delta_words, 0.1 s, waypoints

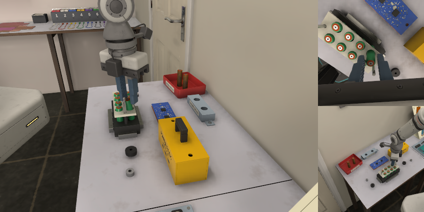R -81 265 526, 3 100 6, 85 0 -53, 24. Base. Camera 1182, 0 49 87, 100 1 0

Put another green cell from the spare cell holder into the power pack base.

R left 1 up 2 tipaway 1 B500500500
